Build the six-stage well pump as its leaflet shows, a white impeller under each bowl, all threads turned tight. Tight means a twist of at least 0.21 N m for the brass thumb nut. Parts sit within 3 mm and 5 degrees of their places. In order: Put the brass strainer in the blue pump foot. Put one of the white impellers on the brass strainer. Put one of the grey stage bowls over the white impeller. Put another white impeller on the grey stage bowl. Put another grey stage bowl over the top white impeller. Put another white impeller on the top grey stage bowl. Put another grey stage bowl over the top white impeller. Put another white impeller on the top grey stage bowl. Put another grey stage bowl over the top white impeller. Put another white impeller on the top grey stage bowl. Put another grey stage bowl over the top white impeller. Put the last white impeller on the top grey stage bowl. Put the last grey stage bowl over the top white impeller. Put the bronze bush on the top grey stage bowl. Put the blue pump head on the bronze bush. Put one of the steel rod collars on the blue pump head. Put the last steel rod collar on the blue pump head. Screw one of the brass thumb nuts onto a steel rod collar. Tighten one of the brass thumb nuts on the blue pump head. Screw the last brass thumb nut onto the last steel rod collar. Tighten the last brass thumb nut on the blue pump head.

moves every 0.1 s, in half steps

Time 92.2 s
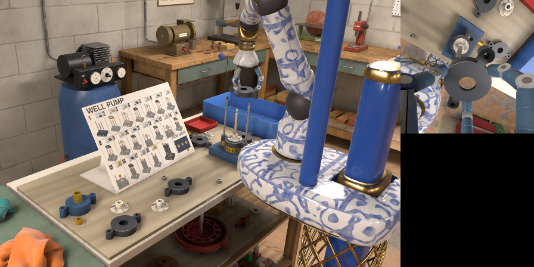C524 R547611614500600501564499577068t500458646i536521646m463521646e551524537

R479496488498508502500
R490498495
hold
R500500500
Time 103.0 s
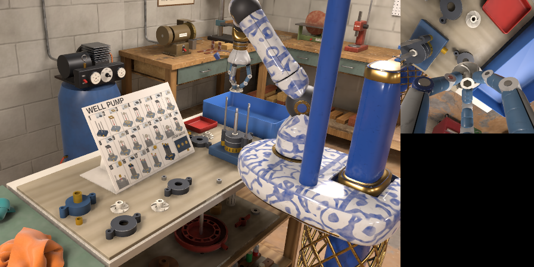C524 R547617651499600501552500586020t500482646i516509646m484509646e540535572

R582440479498530498500
R564454483498522498500
R543470490498514498500
R520484496
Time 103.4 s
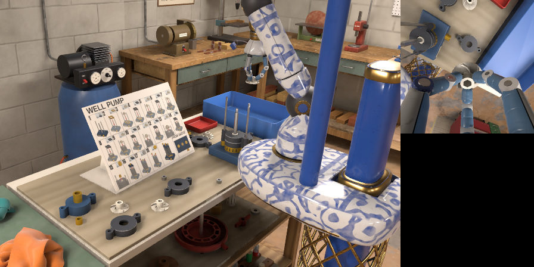C524 R560607648499600500565500576020t500482646i516509646m484509646e547529569

R508494499500504498500
R502498500500502498500
hold
hold
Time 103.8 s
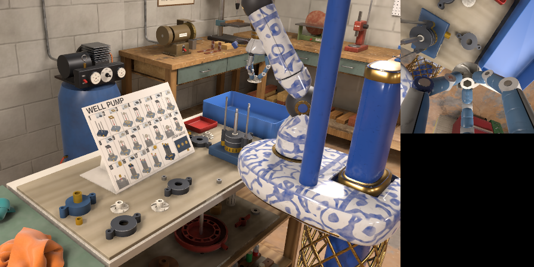C524 R561606648500600500566500575020t500482646i516509646m484509646e547529569

hold
hold
B498504500
B496512500
B493521500
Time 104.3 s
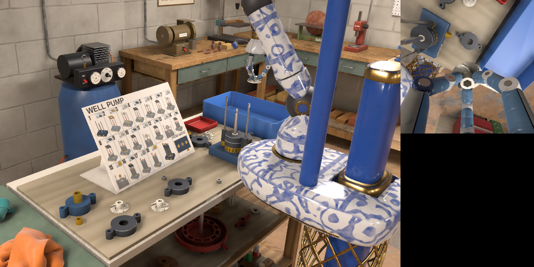C524 R561607647500600500566500575020t500482646i516509646m484509646e546529567

B490529500
B488535499
B486540499
B485542499
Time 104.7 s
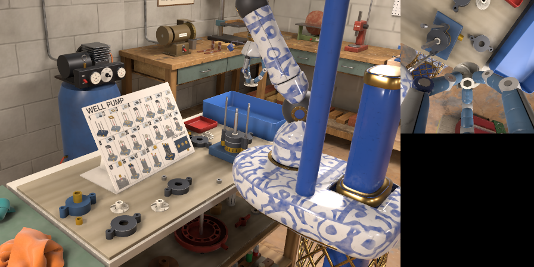C524 R556607635500600500566500575020t500482646i516509646m484509646e540529553

B485541500
B486540500
B488536500
B490530499
